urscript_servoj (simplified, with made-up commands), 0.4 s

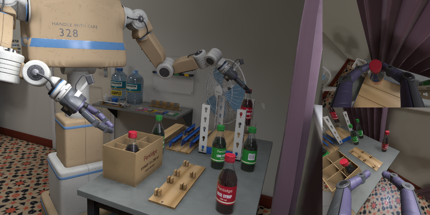R joints 44 10 -12 54 -70 -27 105, 542 -79 243, 33 71 -62, 91 -42 -1, 26, tips 0 -22 146, 0 21 146. L joints 2 34 34 95 -23 -66 138, 404 704 285, 49 59 -64, 77 -64 0, 22, tips 0 18 145, 0 -21 146. Torso joints 662. Base. Camera 1225 -374 471, -80 56 -22, 56 83 5
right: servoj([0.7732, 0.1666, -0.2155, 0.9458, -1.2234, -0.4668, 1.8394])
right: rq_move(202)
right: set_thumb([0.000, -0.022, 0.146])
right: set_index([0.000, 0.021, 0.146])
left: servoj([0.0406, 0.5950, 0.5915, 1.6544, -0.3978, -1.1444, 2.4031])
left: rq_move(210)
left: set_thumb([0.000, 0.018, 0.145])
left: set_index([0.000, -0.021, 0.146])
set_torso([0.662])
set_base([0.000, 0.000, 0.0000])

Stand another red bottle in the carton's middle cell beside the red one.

right: servoj([0.7747, 0.1653, -0.2166, 0.9446, -1.2218, -0.4684, 1.8395])
right: rq_move(201)
left: servoj([0.0567, 0.4301, 1.0015, 1.8226, -1.1694, -1.0334, 2.5058])
left: rq_move(240)
left: set_thumb([0.000, -0.002, 0.136])
left: set_index([0.000, 0.009, 0.132])
set_base([0.000, 0.000, -0.0001])
